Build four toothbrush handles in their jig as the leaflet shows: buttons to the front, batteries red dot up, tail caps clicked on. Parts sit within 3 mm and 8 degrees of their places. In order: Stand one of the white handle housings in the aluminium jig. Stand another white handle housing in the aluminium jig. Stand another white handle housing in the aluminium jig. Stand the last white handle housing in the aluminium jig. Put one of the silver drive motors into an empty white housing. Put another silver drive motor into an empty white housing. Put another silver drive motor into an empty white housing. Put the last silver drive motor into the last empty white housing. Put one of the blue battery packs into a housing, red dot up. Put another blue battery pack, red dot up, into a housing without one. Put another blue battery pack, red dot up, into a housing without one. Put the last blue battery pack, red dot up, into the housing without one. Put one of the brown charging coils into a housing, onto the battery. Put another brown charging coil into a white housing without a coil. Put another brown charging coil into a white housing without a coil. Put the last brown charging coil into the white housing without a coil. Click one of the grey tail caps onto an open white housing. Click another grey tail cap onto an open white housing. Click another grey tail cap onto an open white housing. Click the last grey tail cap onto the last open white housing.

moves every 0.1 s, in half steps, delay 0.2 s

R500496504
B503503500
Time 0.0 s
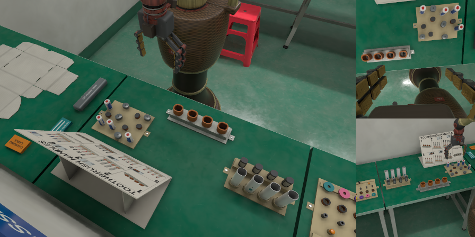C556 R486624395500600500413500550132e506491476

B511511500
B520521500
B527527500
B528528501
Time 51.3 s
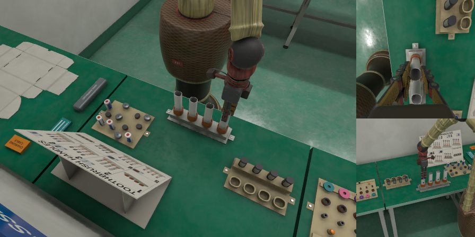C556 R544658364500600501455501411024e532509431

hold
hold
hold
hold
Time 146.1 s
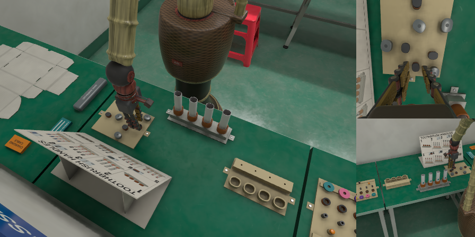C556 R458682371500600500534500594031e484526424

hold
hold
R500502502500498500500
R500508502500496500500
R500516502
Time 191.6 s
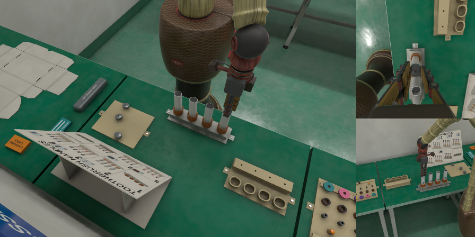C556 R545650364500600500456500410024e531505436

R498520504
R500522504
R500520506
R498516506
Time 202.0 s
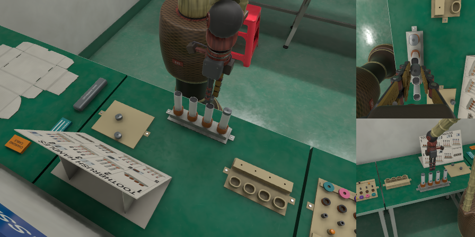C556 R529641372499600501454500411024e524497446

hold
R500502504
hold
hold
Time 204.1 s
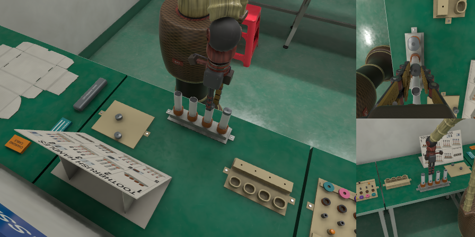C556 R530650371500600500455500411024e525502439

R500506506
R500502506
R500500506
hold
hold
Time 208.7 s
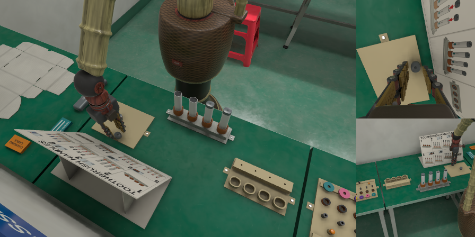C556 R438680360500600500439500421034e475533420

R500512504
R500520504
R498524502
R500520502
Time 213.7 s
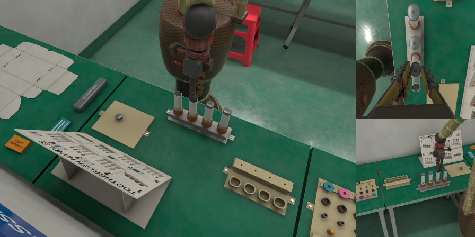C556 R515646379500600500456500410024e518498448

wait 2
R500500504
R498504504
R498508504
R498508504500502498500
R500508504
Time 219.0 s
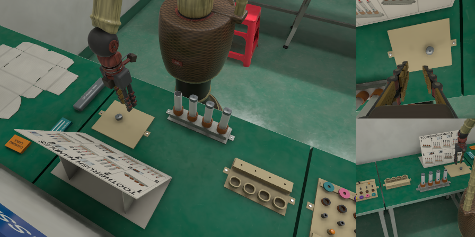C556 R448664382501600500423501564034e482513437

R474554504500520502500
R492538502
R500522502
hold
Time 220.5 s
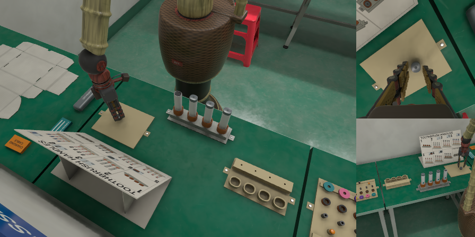C556 R435681383500600500447500585034e472526431

R500520504
R500512502
hold
hold
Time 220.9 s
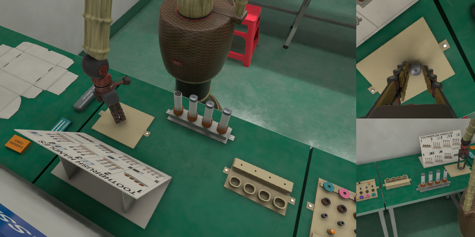C556 R435686383500600500447500585034e470529430

hold
R500496502500500500479
hold
hold
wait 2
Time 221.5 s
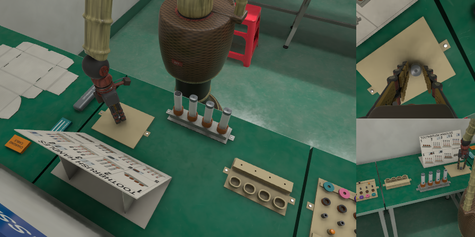C556 R435686383500600500447500585034e470529429

hold
hold
hold
hold
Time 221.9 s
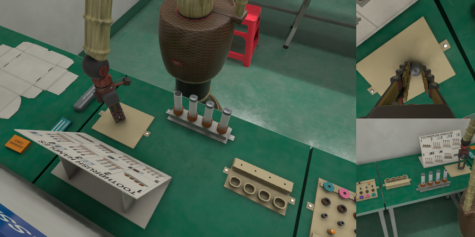C556 R435686383500600500447500585025e470529429

hold
hold
hold
R500488502
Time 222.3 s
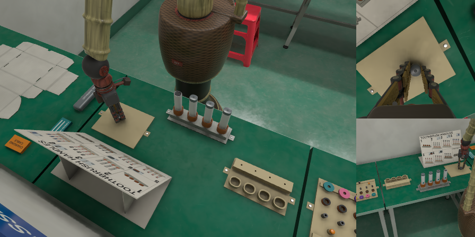C556 R435686383500600500447500585024e470529429

R504474502
R516452502500504500500
R532434504500510500500
R554420505500524500500
R574416505502538500500
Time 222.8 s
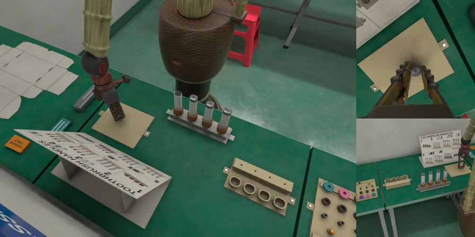C556 R436682383500600500447500585024e472526431

R588420505502548498500
R594424505502550498500
R596428505500550498500
R598432507500550498500
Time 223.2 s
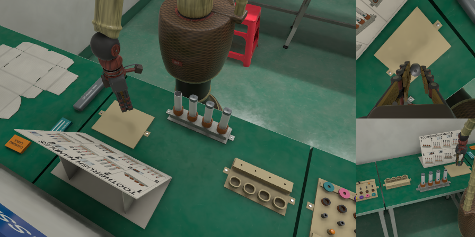C556 R450666384499600500469500595024e484512438

R600434507500550496500
R602436507502550496500
R602440507502550498500
R602448507502548498500
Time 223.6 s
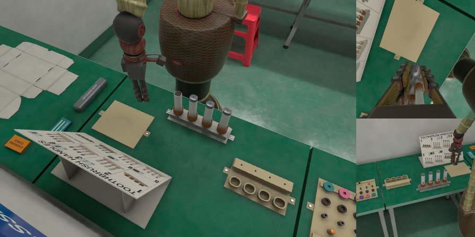C556 R470652385499600499504501600024e498502446

R596460507500542498500
R584476507500532496500
R562500505500520496500
R540520505500510498500
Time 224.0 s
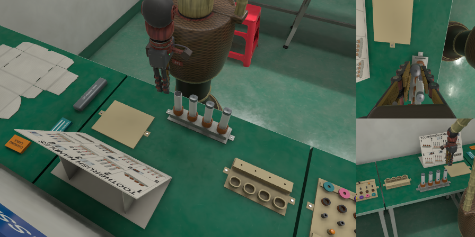C556 R491642386499600500536501593024e509495454

R518526502
R506522502
hold
hold
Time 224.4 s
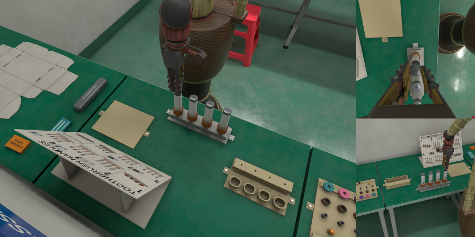C556 R501644386499600500545500589024e512495453

hold
hold
R500498502
R498502502
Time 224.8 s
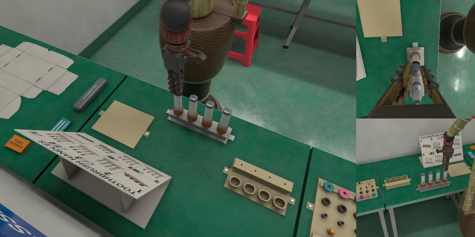C556 R501646387500600500545500589024e512496452

R496504504500502498500
R496506504
R498504504
R498504504
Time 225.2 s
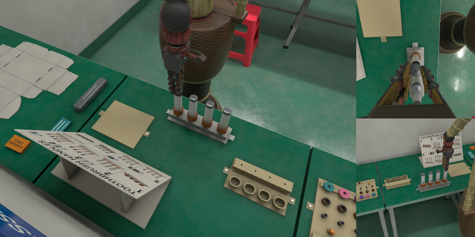C556 R500647387500600500545500589024e512496451

R498504504
R498506504
R500508504
R500508502
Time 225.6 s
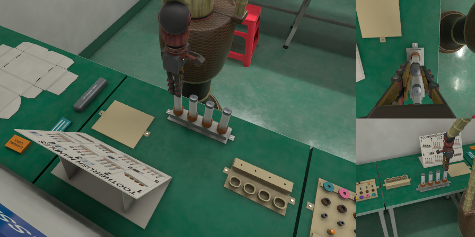C556 R500649387501600500545500589024e512497450

R500508502
R500508504
R500512506
R500518504502500500500
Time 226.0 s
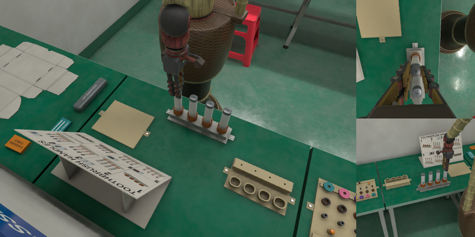C556 R500650387500600500545500589024e511498449

R500520504
R500520504
hold
R500516508
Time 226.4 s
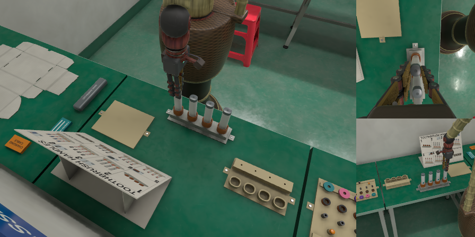C556 R500650386500600501545499589024e511499448

R500510508
R500506508
R500502506
hold
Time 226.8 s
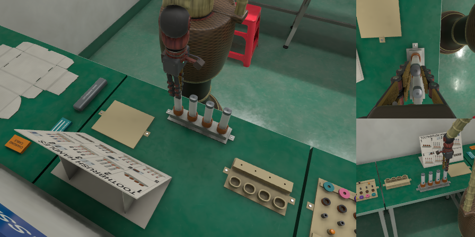C556 R500650386500600501545499589024e511499448

hold
R500496504
hold
hold
hold
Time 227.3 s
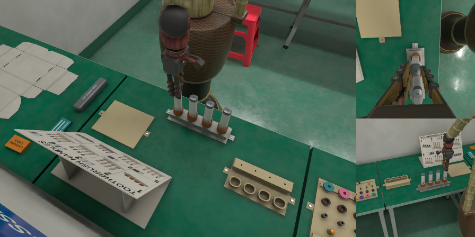C556 R500650386500600501545499589024e511498449

R500496504500500500510
hold
hold
hold
hold
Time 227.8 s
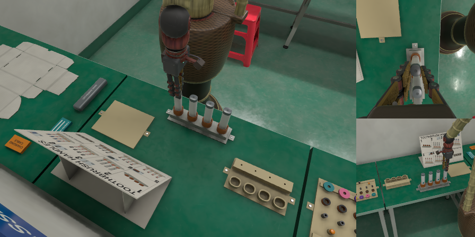C556 R500650386500600501545499589024e511498449

hold
hold
R500492504
R500484506
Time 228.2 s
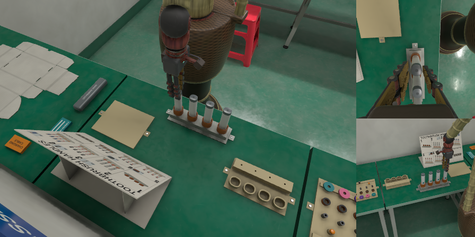C556 R500650386500600501545499589034e511498449

R500464506
R500442504
R498432500498500500500
R500436502
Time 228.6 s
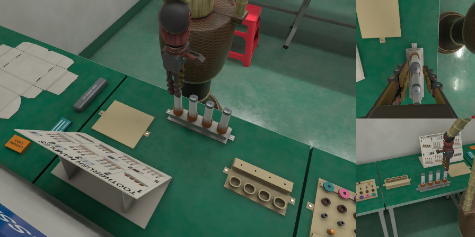C556 R500646387500600501545499589034e512497451

R500452502
R500468502
R498484502
R498492502
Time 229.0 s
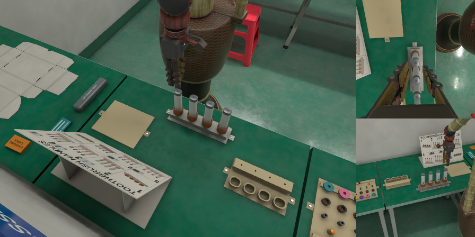C556 R500635387500600500546500589034e513492459

hold
hold
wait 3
R498498504
hold
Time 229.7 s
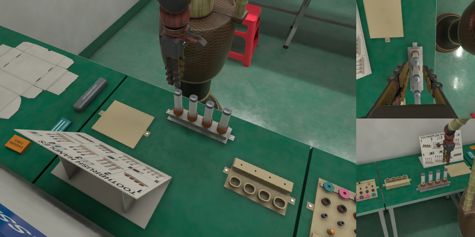C556 R500633387500600501545499589034e513491460

hold
R500496504
hold
hold
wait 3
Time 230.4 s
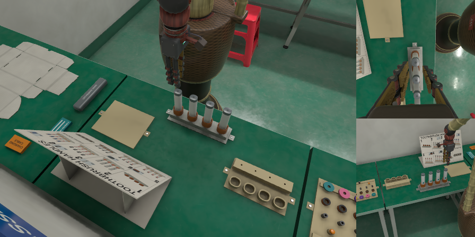C556 R500633387500600501545499589034e513491460

hold
hold
hold
hold
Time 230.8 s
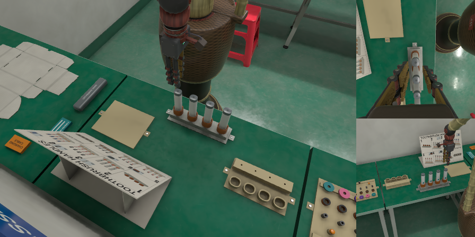C556 R500633387500600501545499589034e513491460

hold
hold
hold
hold
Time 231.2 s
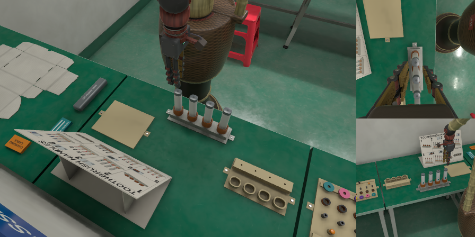C556 R500633387500600501545499589034e513491460

done
